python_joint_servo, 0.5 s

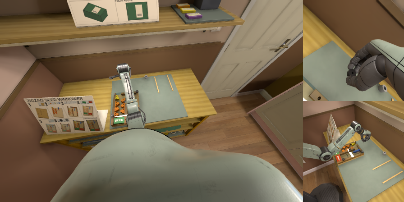R joints 3 35 83 2 -81 -3, 787 -18 117, 1 -1 -100, 100 -1 1, 17, tips 20 37 148, 31 73 150, 8 74 150, -13 51 67. Torso joints 654. Base. Head -20 57. Camera 96 -24 781, 52 -19 -84, -34 -94 0
arm.servo_j([0.060, 0.609, 1.455, 0.029, -1.408, -0.051])
arm.gripper.move(0.017)
arm.move_thumb(0.020, 0.037, 0.148)
arm.move_index(0.031, 0.073, 0.150)
arm.move_middle(0.008, 0.074, 0.150)
arm.move_ring(-0.013, 0.051, 0.067)
torso.move(0.654)
base.move(0.000, 0.000, 0.000)
head.move(-0.350, 0.990)

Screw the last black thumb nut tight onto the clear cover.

arm.servo_j([-0.021, 0.536, 1.582, 0.293, -1.533, -0.418])
arm.gripper.move(0.002)
arm.move_thumb(0.021, 0.049, 0.145)
arm.move_index(0.030, 0.066, 0.148)
arm.move_middle(0.007, 0.067, 0.148)
